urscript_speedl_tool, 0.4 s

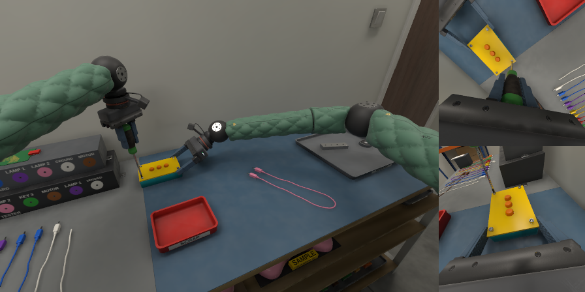R -184 454 645, -81 47 -35, -39 0 92, 100. L -295 305 559, 0 100 0, -47 1 -88, 29. Base. Camera 487, -2 51 86, 100 4 0

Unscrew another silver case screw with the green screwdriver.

speedl(in_tool([0.000, 0.000, 0.000, 0.00, 0.00, 0.00]), a=5) # right
rq_move(52) # right
speedl(in_tool([0.005, 0.010, 0.000, 0.00, 0.00, -2.06]), a=5) # left
rq_move(231) # left
set_base([0.000, 0.000, 0.000])
